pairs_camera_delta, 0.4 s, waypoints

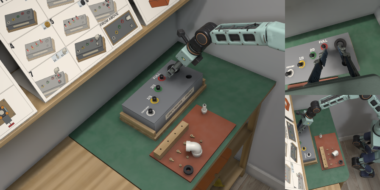R 133 -108 1395, -33 37 87, 63 -60 49, 44. Base. Camera 1871, -10 -69 -71

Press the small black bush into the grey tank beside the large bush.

position x=+8 y=+118 z=-116 rotation rx=-0.2 ry=+0.2 rz=-0.1 | base forward=+0 left=+0 turn_left=+0.0
